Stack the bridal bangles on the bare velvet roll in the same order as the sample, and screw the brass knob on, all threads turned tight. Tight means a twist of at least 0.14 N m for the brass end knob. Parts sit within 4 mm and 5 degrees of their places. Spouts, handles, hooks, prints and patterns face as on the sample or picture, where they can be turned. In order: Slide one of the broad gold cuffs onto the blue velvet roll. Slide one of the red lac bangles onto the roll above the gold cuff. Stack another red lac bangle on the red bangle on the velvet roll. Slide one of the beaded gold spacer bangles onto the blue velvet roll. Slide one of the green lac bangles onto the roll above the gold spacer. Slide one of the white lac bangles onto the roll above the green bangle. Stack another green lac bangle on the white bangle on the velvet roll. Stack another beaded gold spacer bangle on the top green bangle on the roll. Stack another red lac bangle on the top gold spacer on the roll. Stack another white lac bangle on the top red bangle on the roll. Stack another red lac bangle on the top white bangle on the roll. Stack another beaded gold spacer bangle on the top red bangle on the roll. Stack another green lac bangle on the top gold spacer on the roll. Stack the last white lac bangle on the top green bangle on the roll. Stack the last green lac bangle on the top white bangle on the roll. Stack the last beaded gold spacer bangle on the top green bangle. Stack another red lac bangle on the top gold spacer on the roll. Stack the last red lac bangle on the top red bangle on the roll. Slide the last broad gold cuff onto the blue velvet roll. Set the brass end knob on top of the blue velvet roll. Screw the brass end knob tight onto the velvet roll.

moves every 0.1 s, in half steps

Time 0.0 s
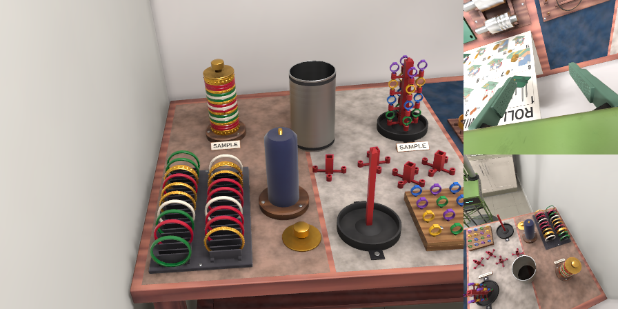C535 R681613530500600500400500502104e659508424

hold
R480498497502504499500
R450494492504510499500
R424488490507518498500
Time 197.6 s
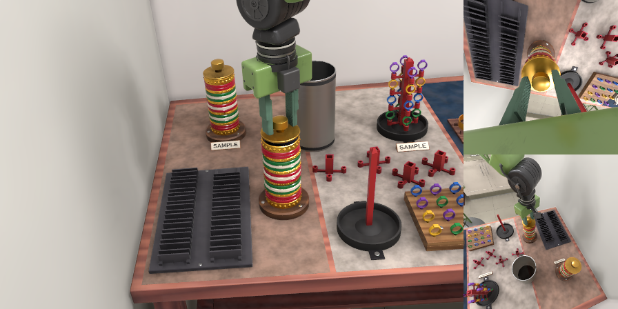C535 R511626442500600500587500550040e584502376

hold
hold
hold
R500500500500500500476
hold
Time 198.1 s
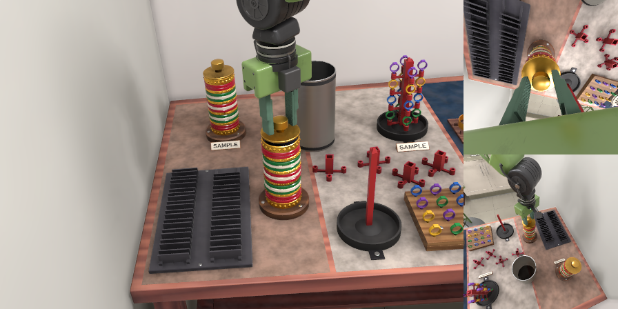C535 R511626442500600500586500551040e584502376

hold
hold
R500500500
hold
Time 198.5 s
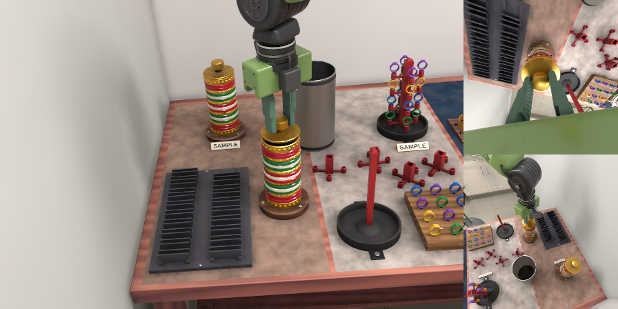C535 R511626442500600500586500551029e584502376

R500500500500512500500
R500500500500544500500
R500500500500570500500
R500500500500578500500
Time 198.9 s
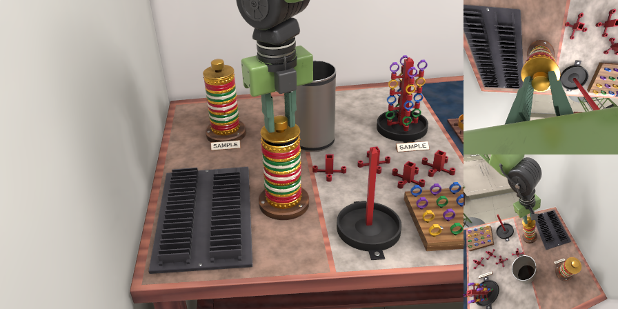C535 R511626442500600500597500524029e584502376

R500500500500580500500
R500500500500580500500
R500500500500580500500
R500500500500580500500
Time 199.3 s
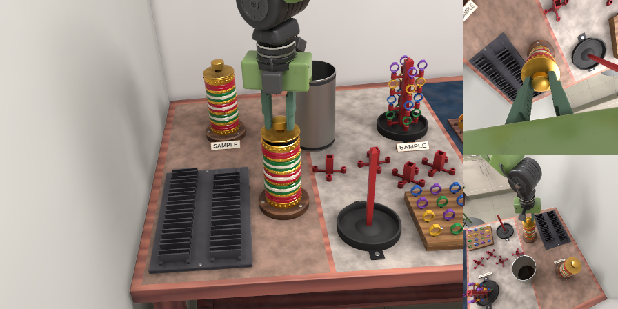C535 R511626442500600500593500464029e584502376

R500500500500580500500
R500500500500580500500
R500500500500580500500
R500500500500580500500
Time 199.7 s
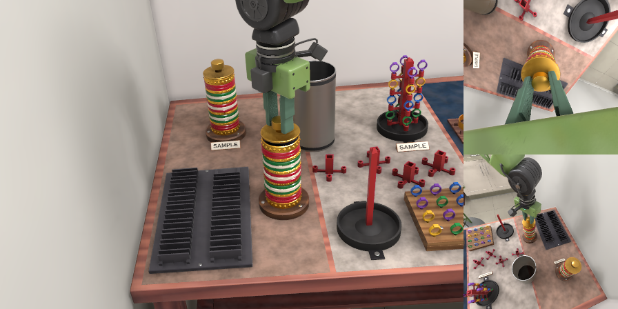C535 R511626442500600500555500417029e584502376

R500500500500580500500
R500500500500580500500
R500500500500578500500
R500500500500578500500
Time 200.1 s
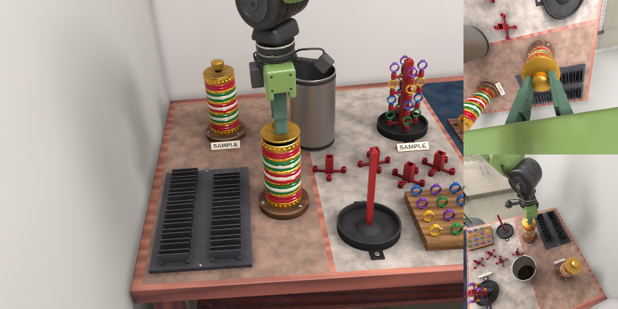C535 R511626442500600500498500400029e584502376

R500500498500580500500
R500500498500580502500
R500500498500580502500
R502500499500580500500
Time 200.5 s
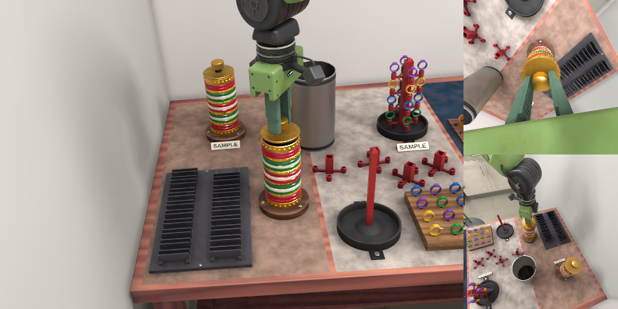C535 R511626443500600500441500419029e584502376

R500500498498580500500
R500500498498580500500
R500500498500580500500
R500500498500580500500
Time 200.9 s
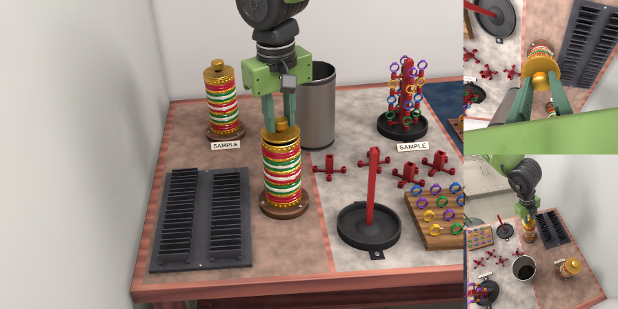C535 R511626443500600500405500468029e584502376

R500500498500580500500
R500500498500580500500
R500500498500580500500
R500500498500580502500
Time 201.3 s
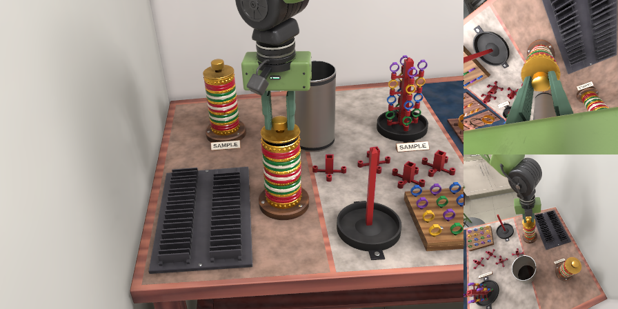C535 R511627443500600500404500528029e584502376

R500500498500580502500
R500500498500580500500
R500500498500580500500
R500500498500578502500
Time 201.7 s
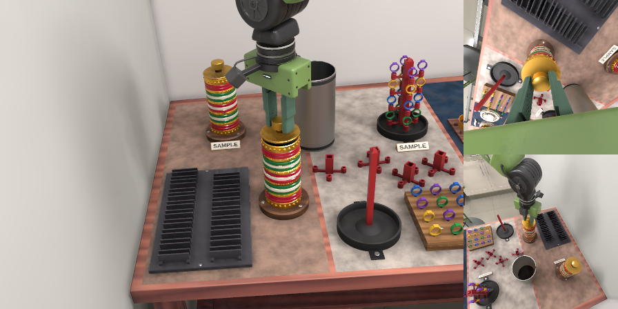C535 R511627443500600500437500578029e584502376

R500500498500578502500
R500500498500580500500
R500500498500580500500
R500500500500580500500
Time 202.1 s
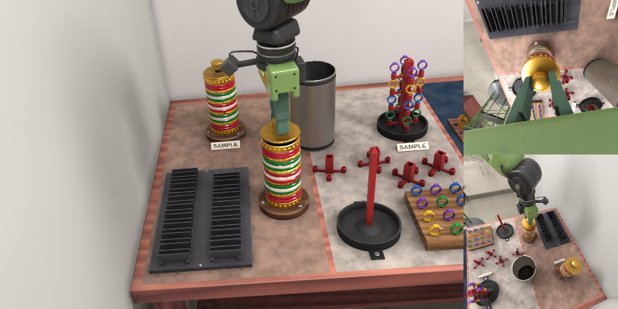C535 R511627442500600500493500600029e584502376

R500500500500580500500
R500500500500580500500
R500500500500562500500
R500500500500530500500
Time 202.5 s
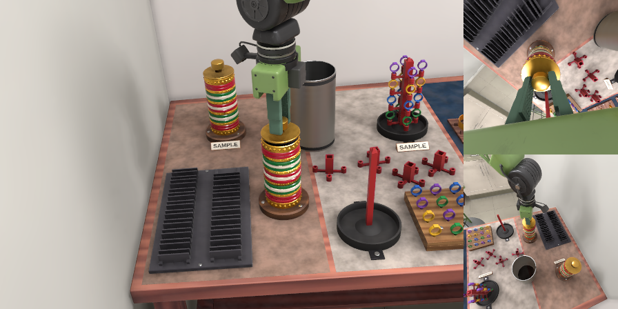C535 R511627442500600500543500590029e584502376

hold
hold
R500500500500500500511
hold
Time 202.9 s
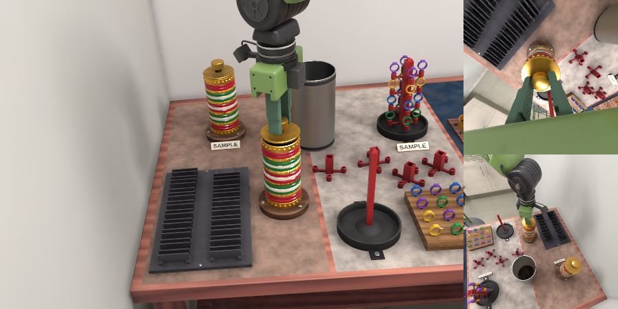C535 R511627442500600500550500587029e584502376

hold
hold
R500500500500494500500
R500500500500466500500
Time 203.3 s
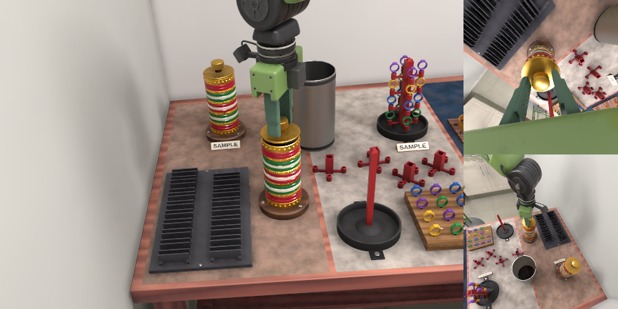C535 R511627442500600500548500588040e584502376

R500500500500436500500
R500500500500422500500
R500500500500420500500
R500500500500420500500
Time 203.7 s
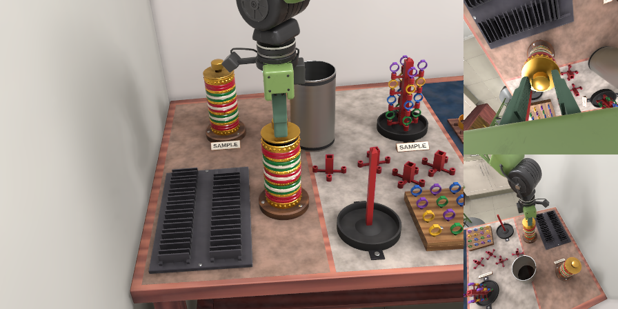C535 R511627442500600500496500600040e584502376

R500500500500420500500
R500500500500420500500
R500500500500420500500
R500500500500420500500
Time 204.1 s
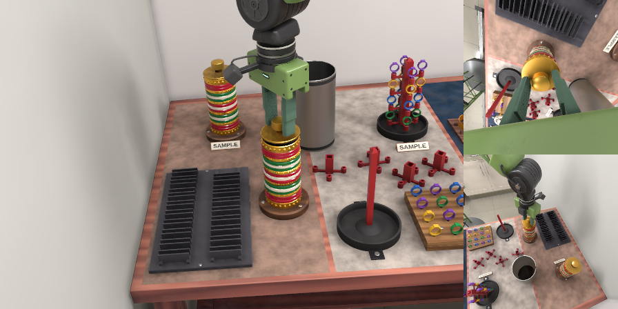C535 R511627442500600500439500579040e584502376

R500500500500422500500
R500500500500422500500
R500500500500420500500
R500500500500420500500
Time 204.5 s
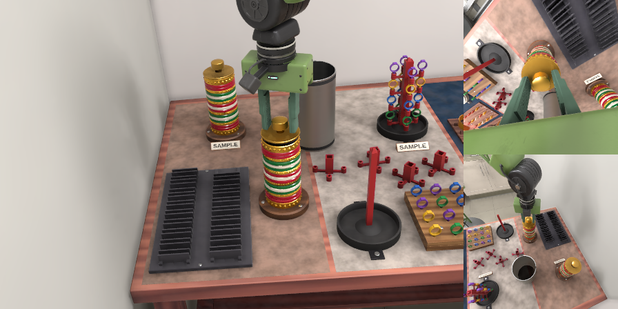C535 R511627442500600500408500538040e584502376

R500500500500420500500
R500500500500420500500
R500500500500420500500
R500500500500420500500
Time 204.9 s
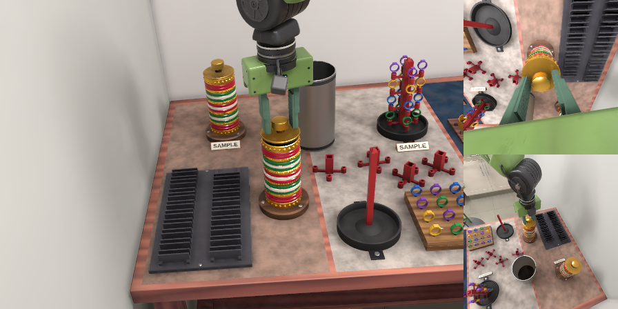C535 R511627442500600500404500470040e584502376

R500500500500420500500
R500500500500422500500
R500500500500422500500
R500500500500420500500
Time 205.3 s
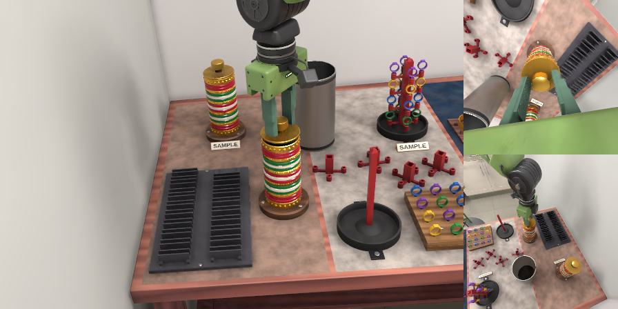C535 R511627442500600500438500421040e584502376

R500500500500420500500
R500500500500420500500
R500500500500420500500
R500500500500420500500
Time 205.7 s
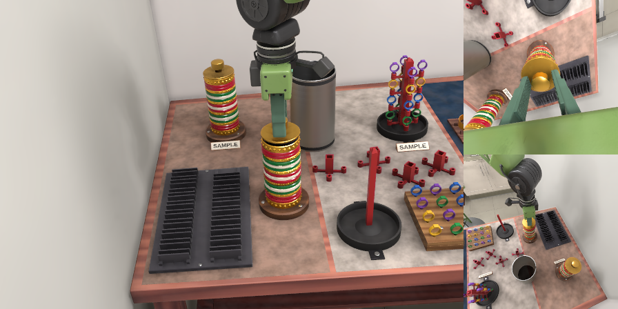C535 R511627442500600500495500400040e584502376

R500500500500420500500
R500500500500420500500
R500500500500420500500
R500500500502422500500
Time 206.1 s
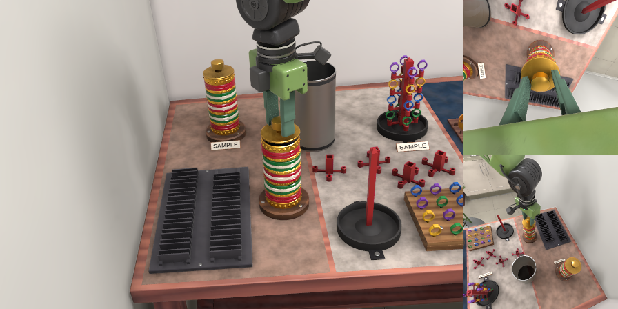C535 R511627442500600499553500415040e584502376

R500500500502422500500
R500500500500420500500
R500500500500420500500
R500500500500420500500
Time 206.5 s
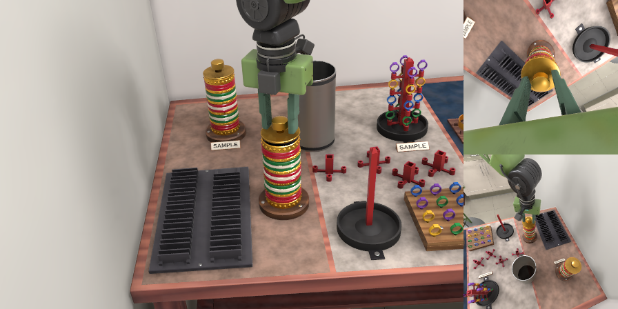C535 R511627443500600500589500454040e584502376

R500498498500420500500
R500502500500420500500
R500500500500420500500
R500500500500422500500
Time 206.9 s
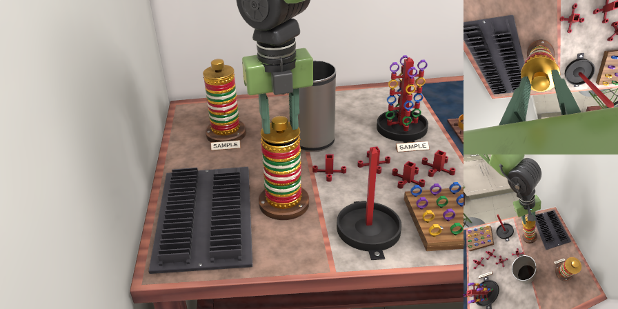C535 R511627442500600500598500521040e584502376

R500500500500432500500
R500500500500460500500
hold
hold
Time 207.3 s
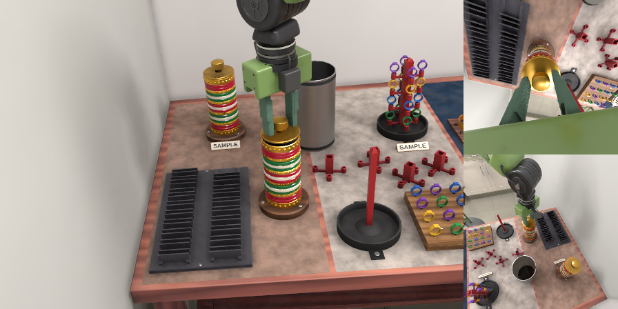C535 R511627442500600500586500551040e584502376

R500500500500500500476
hold
hold
hold
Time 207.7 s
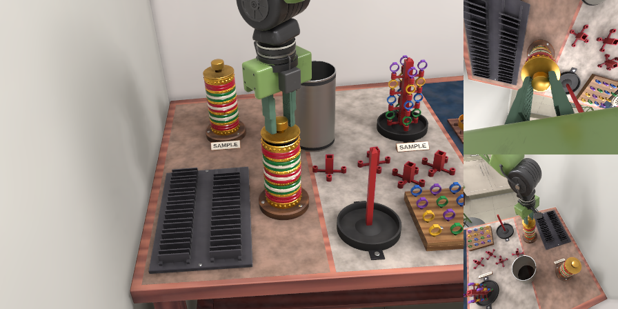C535 R511627442500600500586500551029e584502376

hold
hold
R500500500500502500500
R500500500500526500500
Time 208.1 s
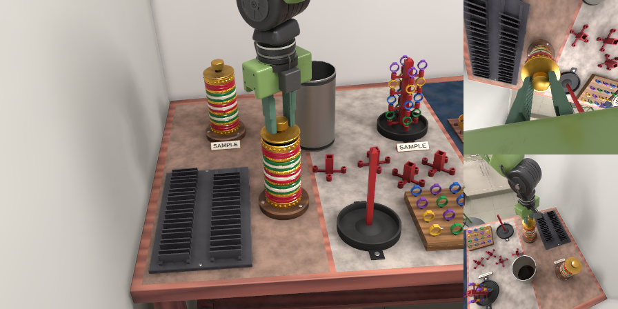C535 R511627442500600500586500551029e584502376

R500500500500558500500
R500500500500574500500
R500500500500578500500
R500500500500580500500
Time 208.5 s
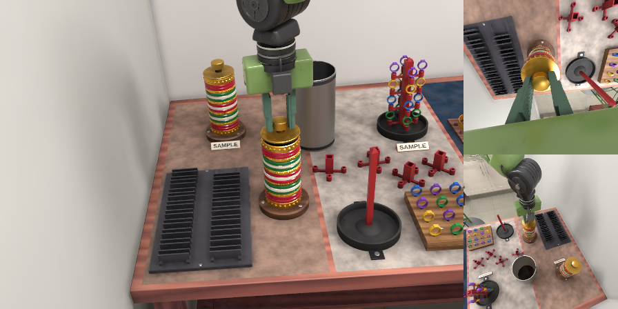C535 R511627442500600500600500510029e584502376

R500500500500580500500
R500500500500580500500
R500500500500580500500
R500500500500580500500
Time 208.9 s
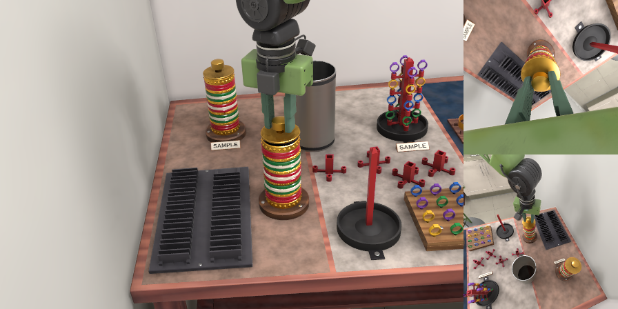C535 R511627442500600500587500451029e584502376

R500500500500580500500
R502500500500580500500
R502500500500580500500
R502500500500580500500
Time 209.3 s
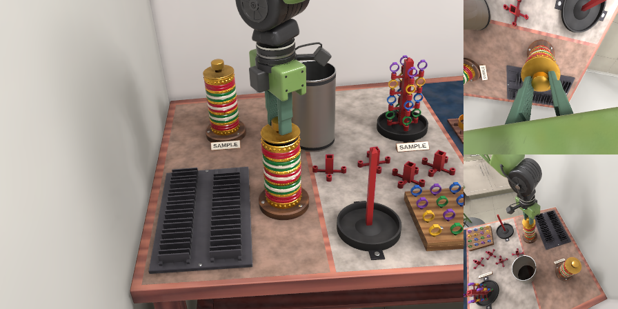C535 R511627442500600500536500407029e584502376

R500500500500580500500
R500500498500580500500
R502500499500580500500
R502500499500578500500
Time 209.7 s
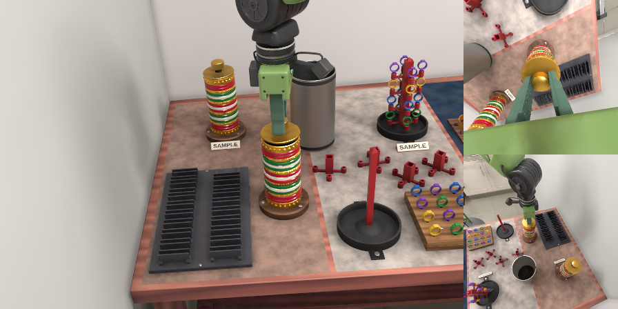C535 R511627443500600500483500401029e584502376

R502500499500578500500
R502500499500580500500
R502500499500580500500
R500500498500580500500
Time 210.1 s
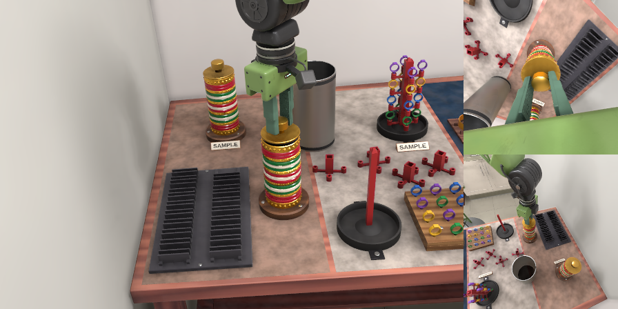C535 R511627443500600500430500428029e584502376

R500500498500580500500
R500500498500580500500
R500500498500580500500
R500500498500580500500
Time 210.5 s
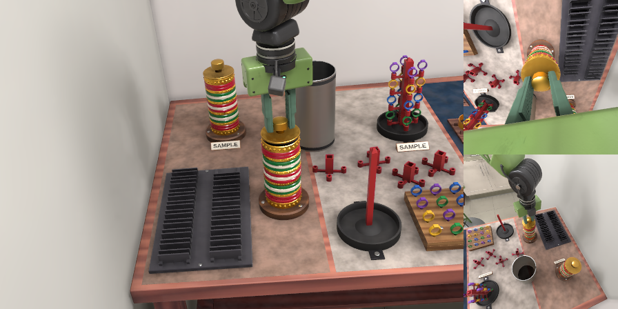C535 R511627443500600500401500489029e584502376

R500500498500580502500
R500500498500580502500
R500500498500580500500
R500500498500580500500
